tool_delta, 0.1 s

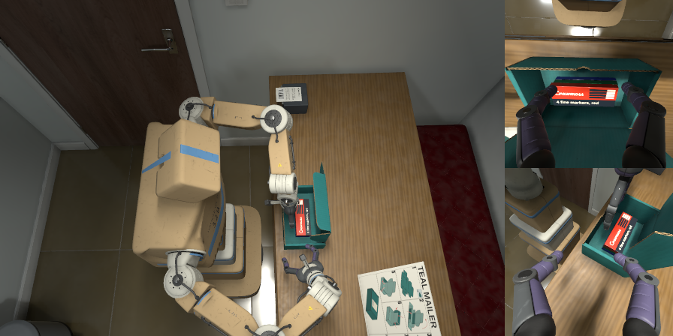R 124 1355 242, -30 70 64, 87 -7 48, 80, tips 0 -49 146, 0 48 147. L 111 1407 417, 10 99 0, -8 1 100, 102, tips 0 60 147, 0 -59 147. Base. Camera 1501, -2 92 39, 100 3 0

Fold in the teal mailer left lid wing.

R520493529524471473509t500495500i500505500 L501540475501521472491t500495500i500506501
